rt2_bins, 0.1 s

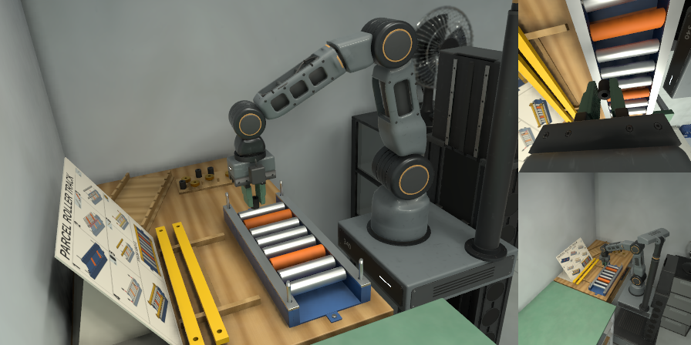R 426 -47 140, 0 0 -100, -100 0 0, 18. Base. Camera 691 813 616, -28 -86 -42, -94 34 -8

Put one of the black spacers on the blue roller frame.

0 130 149 128 128 128 128 255 128 128 128
